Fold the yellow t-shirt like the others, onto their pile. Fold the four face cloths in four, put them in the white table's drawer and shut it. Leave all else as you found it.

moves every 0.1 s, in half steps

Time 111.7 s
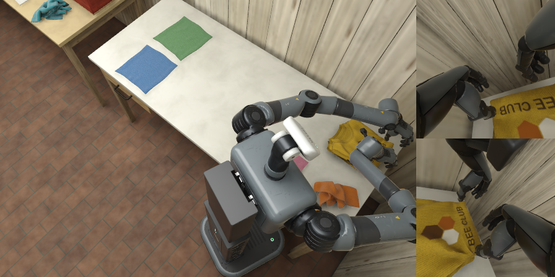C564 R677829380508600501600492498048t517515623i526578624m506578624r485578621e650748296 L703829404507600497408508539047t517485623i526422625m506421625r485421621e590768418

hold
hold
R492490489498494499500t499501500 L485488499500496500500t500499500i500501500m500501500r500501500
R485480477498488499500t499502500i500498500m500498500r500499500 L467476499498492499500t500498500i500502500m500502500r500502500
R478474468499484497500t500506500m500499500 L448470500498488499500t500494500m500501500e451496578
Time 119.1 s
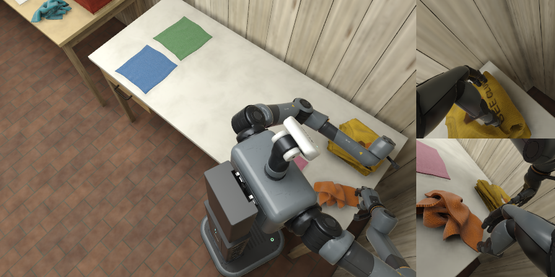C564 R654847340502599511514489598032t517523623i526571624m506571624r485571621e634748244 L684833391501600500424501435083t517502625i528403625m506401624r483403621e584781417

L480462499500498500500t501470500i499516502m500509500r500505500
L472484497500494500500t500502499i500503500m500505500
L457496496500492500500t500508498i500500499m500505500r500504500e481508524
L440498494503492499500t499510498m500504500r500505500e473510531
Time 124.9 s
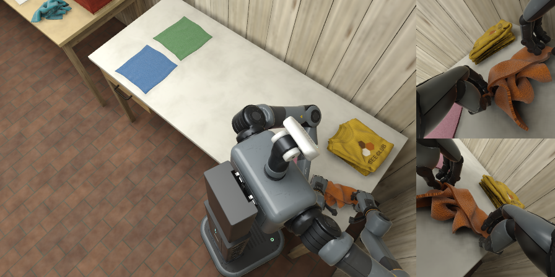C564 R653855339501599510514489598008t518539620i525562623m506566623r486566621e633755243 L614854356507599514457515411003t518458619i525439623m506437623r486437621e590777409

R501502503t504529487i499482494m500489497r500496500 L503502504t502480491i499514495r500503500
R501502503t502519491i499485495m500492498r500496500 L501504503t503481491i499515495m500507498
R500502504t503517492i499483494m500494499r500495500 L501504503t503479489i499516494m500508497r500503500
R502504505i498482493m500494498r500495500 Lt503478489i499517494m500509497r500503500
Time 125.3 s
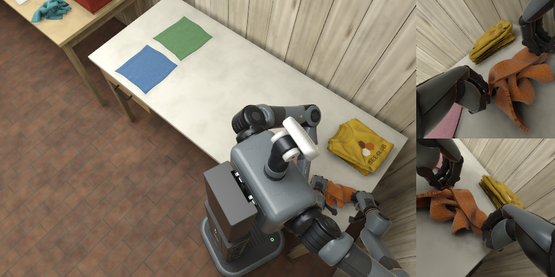C564 R653855340502599511514489598000t517549617i525561624m506558622r486561621e633756243 L614854356507599514457516411001t518457619i525439623m506438623r486440621e590777409

R502504505t504516492i498480492m500493498r500496500 L503504504t503477488i499518493
R502504505t504517491m500493498r500496500 L502504505t503476488m500509497r500502500
Rt504518491i498481493m500493498 L502504505500500500500i498519492m500510496r500502500
R501504503t504519490m500492498r500497500 L503504504t503475487
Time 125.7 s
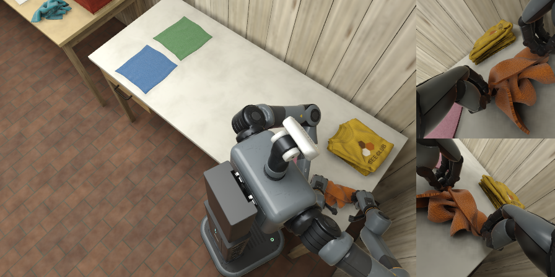C564 R653856340502599511514489598000t517549618i524555622m506558623r487556621e634756244 L614854357507599514457516411001t518457620i525439624m506438624r486442621e590776410

R501506503t504520489m500491497 L503506504i498520492m500511496
Rt504521489i499484493m500491497r500497500 Lr500501500
Rt505521488i499483492 L501504503
Rm500491496
Rt505522488r500499500
hold
Li498520492
Rt505522487i499482492m500490496r500499500
R500504500 L501504503t503474486r500501500
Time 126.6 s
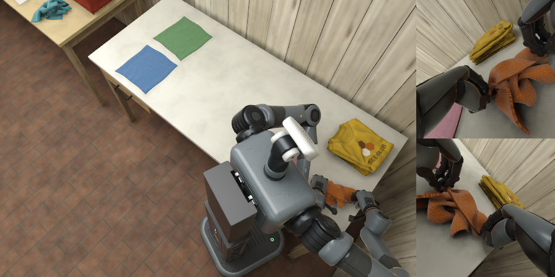C564 R653855341502599511514489598000t517549619i524555623m506557623r487553621e634756244 L614854357507599514457516411001t518457620i525440624m506439624r487444621e590776410

R500494500 L503494504499502502500
R502484501499504502500i498481491r500499500 L502484505499504502500i498521492m500511496
R501474503t505523487m500490496 L501474507499506502500
R499466502500506500500 L501468507497508501500t503473486i498521491
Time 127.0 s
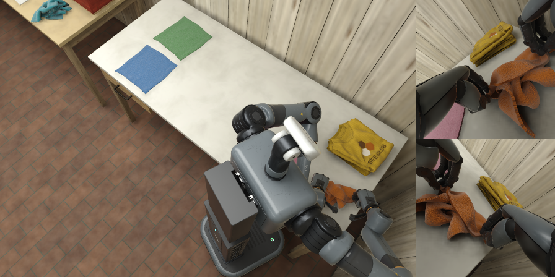C564 R653852341501599510516490598000t516550619i524554624m506556623r487551621e634753244 L615851358507599513454515412001t518457620i525440625m506439624r487445621e590774412

R499460502498506499500 L501462507497510501500i498521491m500512495r500501500
R499458502498508499500m500490496r500499500 L501460512499510502500
R502456501499510502500 L502460514499510502500t503472485i498522491e502462526
R502456501499512502500 L501458516497514501500i498522490m500513494r500501500
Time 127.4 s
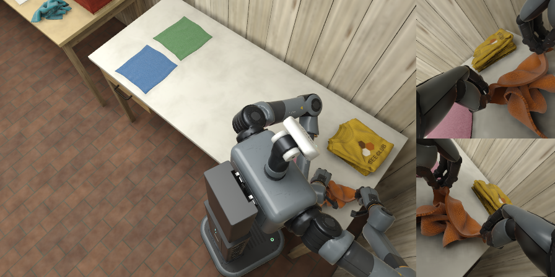C564 R653845341502600510521490597000t516550619i524554624m506556624r487551621e634745243 L615844360507599512449514415001t518457621i525440625m506439625r487445621e590768417

R502458501497512501500 L501460516497514501500i498523490
R502460501497512501500i498481491m500490495 L502462519499514502500r500501500
R502464501500510500500t506523486 L501464521499512502500
R504468500500510500500 L501468521499512502500
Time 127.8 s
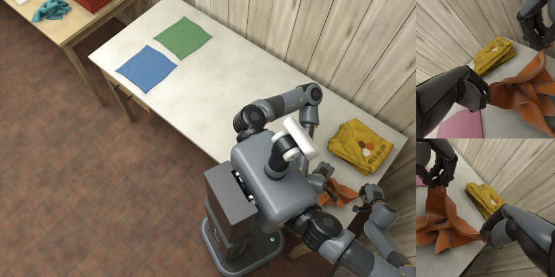C564 R654835341502600509530491595000t516550619i524554624m506556624r487550621e633738242 L615834364507599509439512421001t519457621i525440625m506440625r487447621e589760424

R503474499498508499500m500489495 L501474516499510502500
R503478499498506499500 L500480513499508502500
R501488498499504502500 Lt503471484
hold
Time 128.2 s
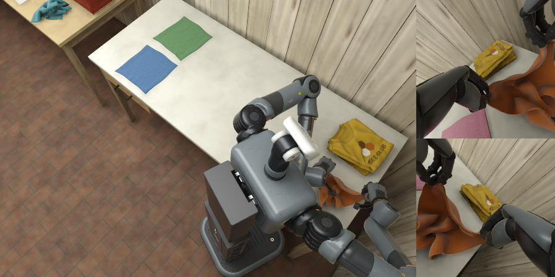C564 R654830341503600508535492593000t516550619i524554624m506555624r487550621e631735242 L615830367507599508435511425001t519457621i525440625m506440625r487447621e587755429

R500500500500500500500 L500500500
hold
hold
hold
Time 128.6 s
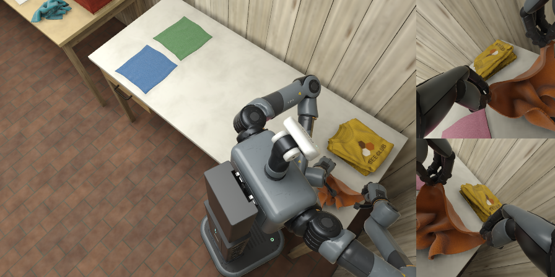C564 R654830341503600508535492593000t516550619i524554624m506555624r487550621e631734242 L615830367506599508435511425001t519457621i525440625m506440625r487447621e587755429

hold
R502500501
hold
hold
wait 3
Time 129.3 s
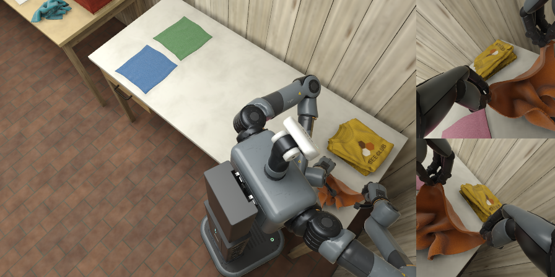C564 R655830341503600508535492593000t516550619i524554624m506555624r487550621e632735242 L615830367506599508435511425001t519457621i525440625m506440625r487447621e587755429

R500496500 L500494500e502486501
R500482500e502480501 L500482500e503476499
R499464502e502464501 L500466500e499464502
R499452502e500454500 L498452499e499456502
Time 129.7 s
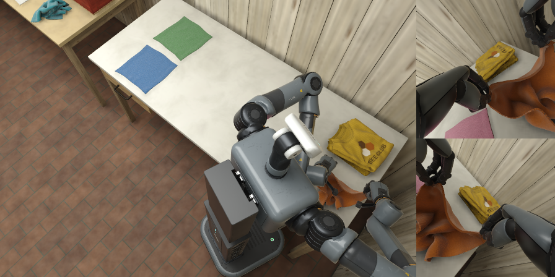C564 R655825341503600508535492593000t516550619i524554624m506555624r487550621e632730242 L615824367507599508435511425001t519457621i525440625m506440625r487447621e587751429

R498446499e498448499 L498446499e498450504
R498448499e498450499 L500448500e498452504
R500454500e500454500 L502454501e499454502
R500466500e504464502 L500466500e501458498
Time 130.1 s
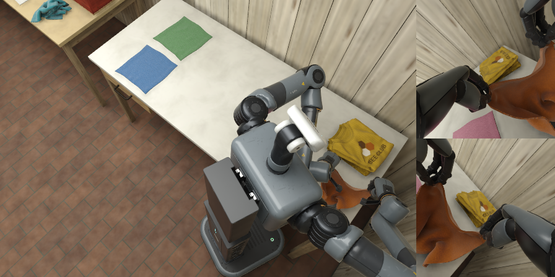C564 R655814341503600508535492593000t516550619i524554624m506555624r487550621e631720242 L615814367507599508435511425001t519457621i525440625m506440625r487447621e587741429

R500482500e504478502 L500482500e501474498
L500496500e501492498
hold
hold
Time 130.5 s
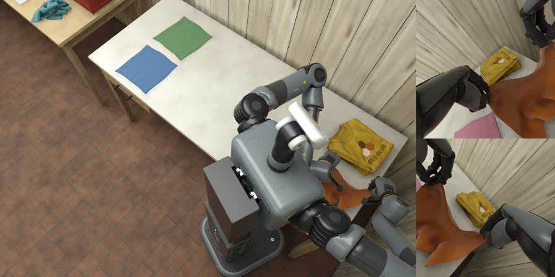C564 R655813341503600508535492593000t516550619i524554624m506555624r487550621e632717242 L615813367506599508435511425001t519457621i525440625m506440625r487447621e587737429

hold
hold
hold
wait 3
Re497508494
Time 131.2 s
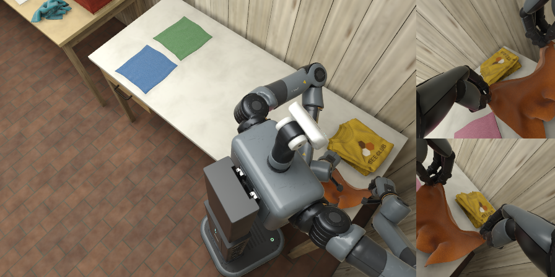C564 R655813341503600508535492593000t516550619i524554624m506555624r487550621e632717242 L615813367506599508435511425001t519457621i525440625m506440625r487447621e587737429

Re491522486
hold
Re491520486
Re489526483
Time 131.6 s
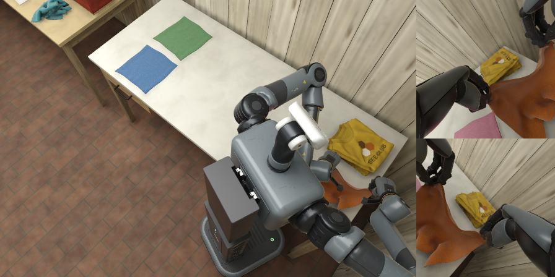C564 R654813341502600508535492593000t516550619i524554624m506555624r487550621e630721240 L615813367507599508435511425001t519457621i525440625m506440625r487447621e587737429

R501500498e488530485
Re489522486
Re489524486
R500500500501502498500e489528487
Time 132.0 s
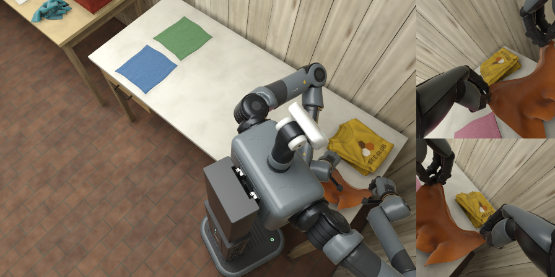C564 R655813341503600508535492593000t516550619i524554624m506555624r487550621e628727236 L615813367506599508435511425001t519457621i525440625m506440625r487447621e587737429

Re489528487
R500500500e489530490
R499498502e490528493 L499498502
R498492504500504500500e492518494 L499492511497504501500
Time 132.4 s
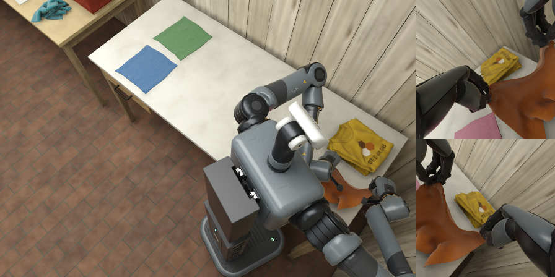C564 R655812341503600508536492593000t516550619i524554624m506555624r487550621e625733234 L615812367506599508434510425001t519457621i525440625m506440625r487447621e587737429

R498486504500508500500 L500488518497508501500
R495482506499512502500 L501482525497512501500
R494478508497514501500 L501480528499512502500
R493478510497514501500 L500478530499514502500
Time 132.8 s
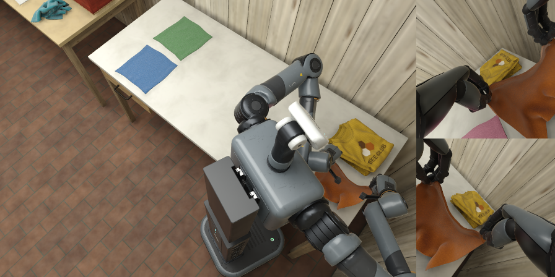C564 R654808342503600506544493589000t516550619i524554624m506555624r487550621e625733234 L615809373506600506428508431000t519457621i525440625m506440625r487447621e582732435

R492478512497514501500 L501476532496514503500
R492476512497516501500 L500476534496516503500e450478548
R491474513500516500500 L500478530496518503500e422552559
R494478512500512500500 L501480521496516503500e403626553
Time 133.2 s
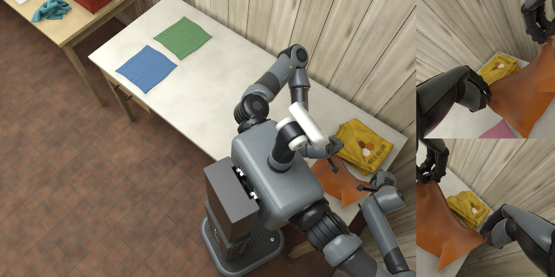C564 R652803345503600505554494584000t516550619i524554624m506556624r487550621e626734235 L616804378504600503420505440000t519457621i525440625m506440625r487447621e571732446

R493484510497510501500 L500486527499510502500e396650532
R494486508497508501500 L500488530500506500500e403632508
R493486510499508502500e505518507 L501488528500508500500e407618492
R487484516499510502500e498564508 L500484530499510502500e403620474
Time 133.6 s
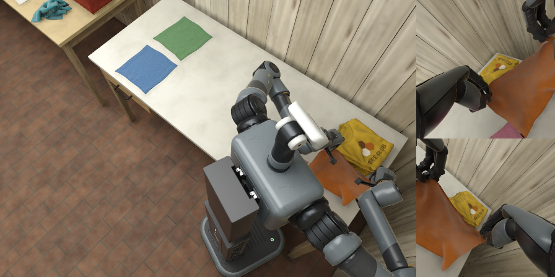C564 R651800347503600504559495580000t516550619i524554624m506556624r487550621e627736236 L616800384503600502416504446000t519457621i525440625m506440625r487447621e550760449

R484482519497512501500e476642517 L499480536499512502500e401620456
R487478516496516503500e457682536 L498478542499514502500e411606442
R489476512496518503500e455660556 L498478544499514502500e427590433
R487476516496518503500t506523487i498481491e474608563 L500476543498514504500e449568438
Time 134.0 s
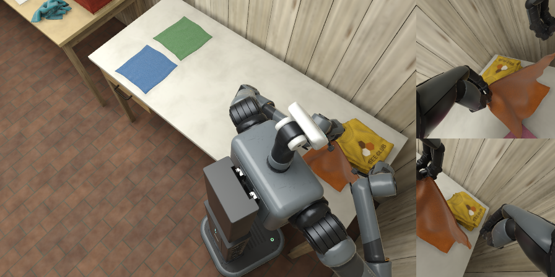C564 R647795351501600502568498573000t515550619i524554624m506554624r487550621e620768243 L616795393501600500411501454000t519457621i525440625m506440625r487447621e531782438

R485476519496516503500e495564561 L505476539500514504500e472544454
R491478518497512501500r500499500e506536548 L508478531501512503500e491520475
R495490509497506501500i498480490m500490495r500501500e505516525
R499496502t506523486
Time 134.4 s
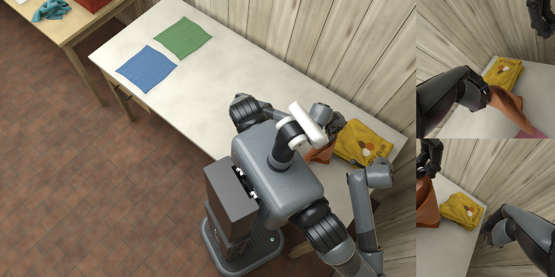C564 R646792354500600500573500568000t515551619i524554624m506554624r487550621e620777252 L617792398500600499408500460000t519457621i525440625m506440625r487447621e528788431

hold
Rt506521488i498481491m500491495
Rt504514492i499486494m500493497
Rt503506496i499491496m500496498
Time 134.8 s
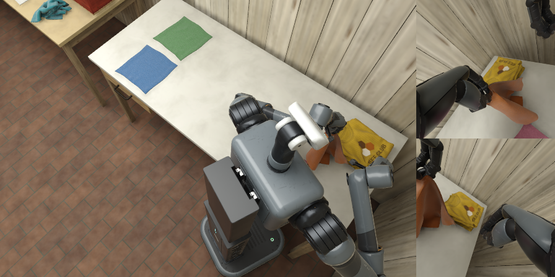C564 R646791354500600500573500568000t515550619i524554624m506554624r487551621e620777253 L617792398500600500408500460000t519457621i525440625m506440625r487447621e528788432

Rt501499500i500495499m500498500
Rt500492502i500500501m500501501
Rt500491502i500500501
hold
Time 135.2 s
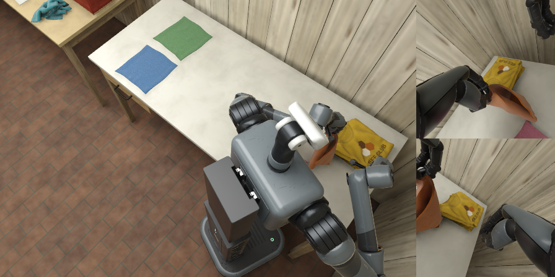C564 R646791354500600500573500568000t516545620i524555626m506555625r487551621e620777253 L617792398500600500408500460000t519457621i525440625m506440625r487447621e528788432

hold
Rt501509497i500494497m500497498
Rt503523490i499486493m500493496
Rt505532483i499481490m500490495
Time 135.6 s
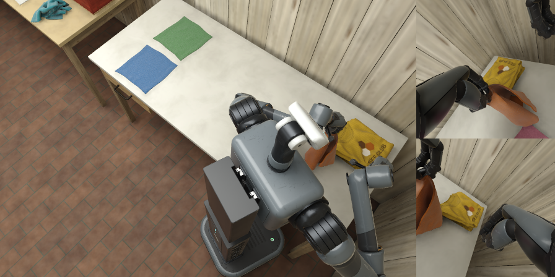C564 R646791354500600500573500568000t515546619i524552624m506553624r487551621e620777253 L617792398500600500408500460000t519457621i525440625m506440625r487447621e528788432

Rt500492503i500501502m500499501
Rt501492503
hold
Rt500497501
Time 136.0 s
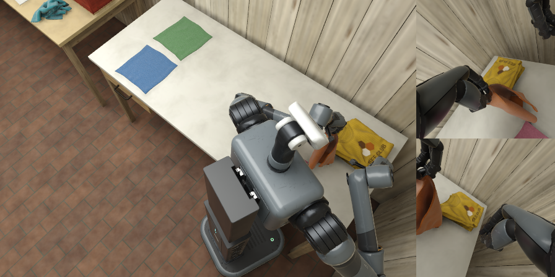C564 R646791354500600500573500568000t516540622i524554626m506553625r487551621e620777253 L617792398500600500408500460000t519457621i525440625m506440625r487447621e528788432

Rt500499501i500499500m500499500
hold
hold
Rt501501500i500499499
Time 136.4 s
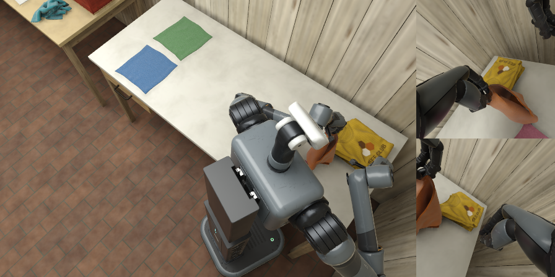C564 R646791354500600500573500568000t515540623i524553626m506552625r487551621e620777253 L617792398500600500408500460000t519457621i525440625m506440625r487447621e528788432

Rt501502500
Rt501502499i500497498m500498499
Rt502511497i499493497m500495498
Rt501503499i500499499m500498499
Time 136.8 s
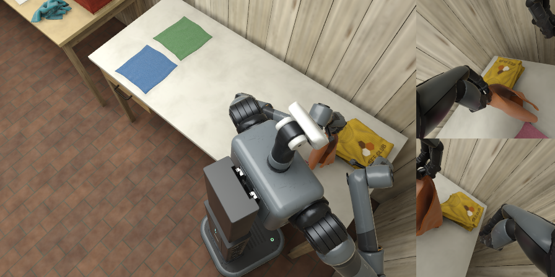C564 R646791354500600500573500568000t515539623i524548624m506550624r487551621e620777253 L617792398500600500408500460000t519457621i525440625m506440625r487447621e528788432

Rt501502499i500501500
hold
hold
hold
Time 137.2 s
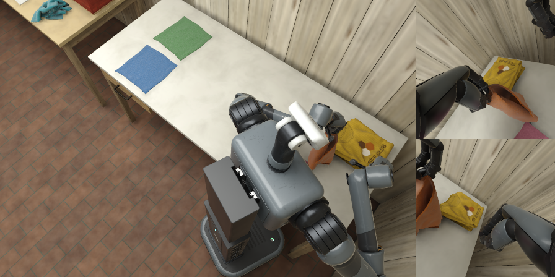C564 R646791354500600500573500568000t515538623i524548624m506550624r487551621e620777253 L617792398500600500408500460000t519457621i525440625m506440625r487447621e528788432

Ri500502500
hold
Rt501503499
hold
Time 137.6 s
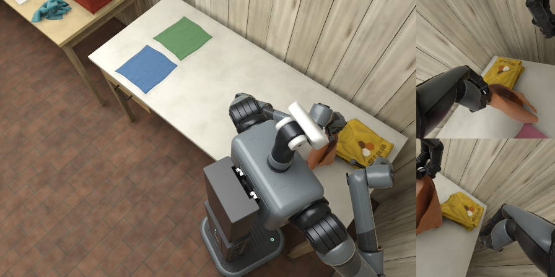C564 R646791354500600500573500568000t515538623i524548624m506550624r487551621e620777253 L617792398500600500408500460000t519457621i525440625m506440625r487447621e528788432

hold
Ri500502500
hold
hold
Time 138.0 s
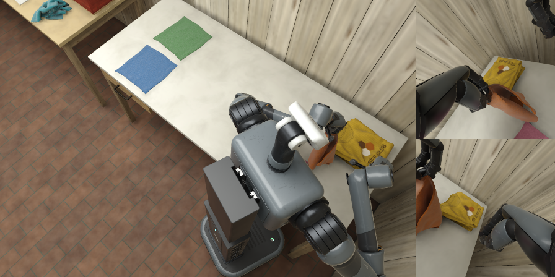C564 R646791354500600500573500568000t515538623i524548624m506550624r487551621e620777253 L617792398500600500408500460000t519457621i525440625m506440625r487447621e528788432

hold
Ri500502500
Ri500502500
Ri500502500
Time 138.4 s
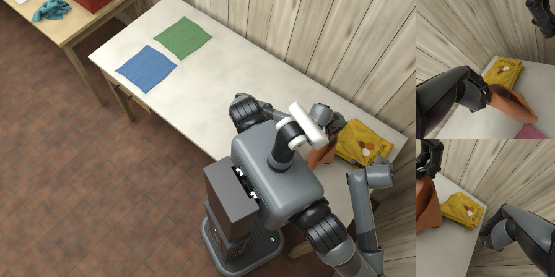C564 R646791354500600500573500568000t515538623i524548624m506550624r487551621e620777253 L617792398500600500408500460000t519457621i525440625m506440625r487447621e528788432

Ri500503500
Rt501502499
hold
hold
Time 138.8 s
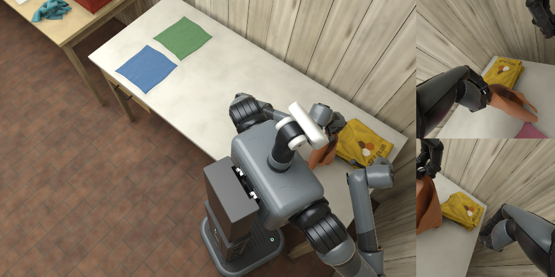C564 R646791354500600500573500568000t515538622i524549624m506550624r487551621e620777253 L617792398500600500408500460000t519457621i525440625m506440625r487447621e528788432

hold
hold
hold
Ri500502500
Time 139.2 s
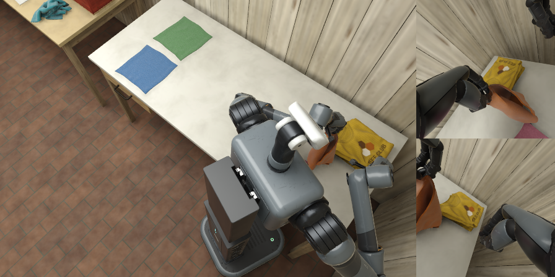C564 R646791354500600500573500568000t515538622i524549624m506550624r487551621e620777253 L617792398500600500408500460000t519457621i525440625m506440625r487447621e528788432

hold
hold
hold
hold
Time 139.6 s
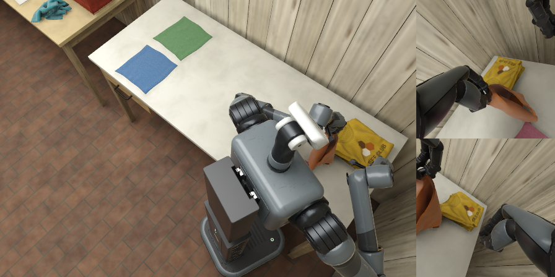C564 R646791354500600500573500568000t515538622i524548624m506550624r487551621e620777253 L617792398500600500408500460000t519457621i525440625m506440625r487447621e528788432

hold
hold
hold
hold
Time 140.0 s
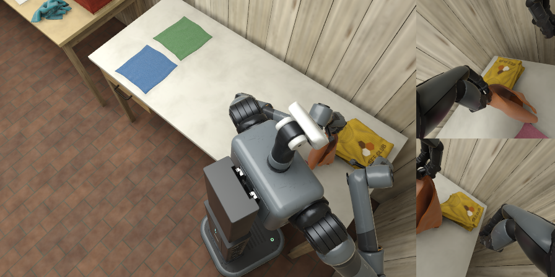C564 R646791354500600500573500568000t515538622i524548624m506550624r487551621e620777253 L617792398500600500408500460000t519457621i525440625m506440625r487447621e528788432

hold
hold
hold
hold
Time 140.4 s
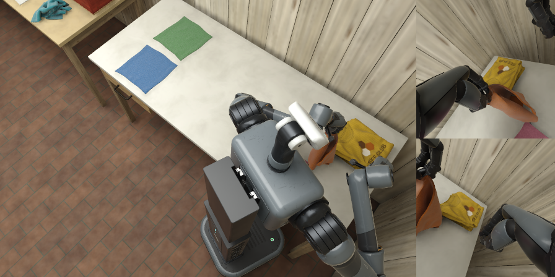C564 R646791354500600500573500568000t515538622i524548624m506550624r487551621e620777253 L617792398500600500408500460000t519457621i525440625m506440625r487447621e528788432

hold
hold
hold
hold
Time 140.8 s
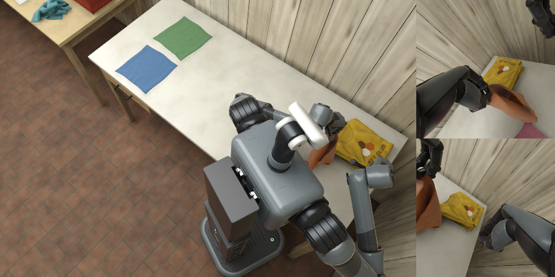C564 R646791354500600500573500568000t515538622i524548624m506550624r487551621e620777253 L617792398500600500408500460000t519457621i525440625m506440625r487447621e528788432

hold
R500492500e500494500 L500492500e500494500
R500478500e500480500 L500478500e500480500
R500464500e500466500 L500464500e500466500
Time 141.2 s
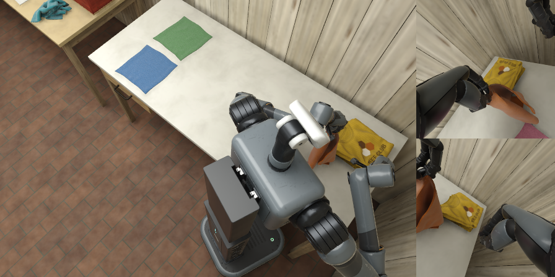C564 R646788354500600500573500568000t515538622i524548624m506550624r487551621e620775253 L617789398500600500408500460000t519457621i525440625m506440625r487447621e528786432

R498452499e502458501 L500452500e504458500
R498448499e504456502 L498448499e504458500
R500452500e504456502 L500450500e504458500
R500458500e502458501 L500458500e500458500
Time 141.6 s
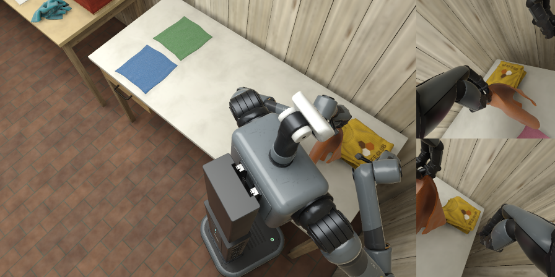C564 R646778353500600500573500568000t515538622i524548624m506550624r487551621e621766253 L617778398500600500408500460000t519457621i525440625m506440625r487447621e529777432

R500460500e500460500 L500460500e500460500
R500460500e498460499 L500462500e498460499
R499460502e498460499 L500460500e498458499
R499460502e498458499 L498460499e497456501
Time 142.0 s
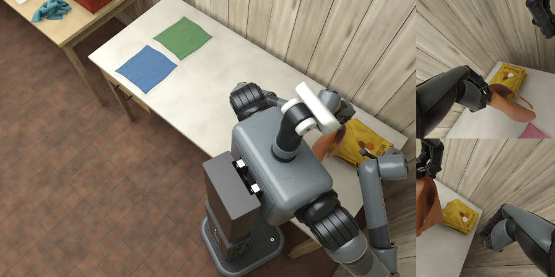C564 R646769354500600500573500568000t515538622i524548624m506550624r487551621e621757253 L617769398500600500408500460000t519457621i525440625m506440625r487447621e529768431

R500466500e496458498 L500466500e493458501
R500480500e496470495 L499480502e491468500
hold
hold
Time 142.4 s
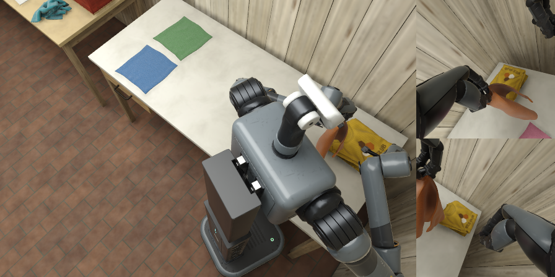C564 R645765354500600500573500568000t515538622i524548624m506550624r487551621e620751253 L617766398500600500408500460000t519457621i525440625m506440625r487447621e528762432

hold
hold
hold
hold
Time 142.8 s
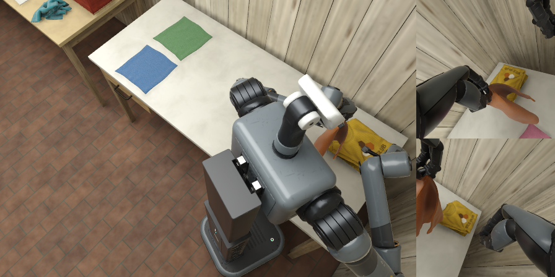C564 R646765354500600500573500568000t515538622i524548624m506550624r487551621e620751253 L617766398500600500408500460000t519457621i525440625m506440625r487447621e528762432

hold
hold
B500500499
B498500493
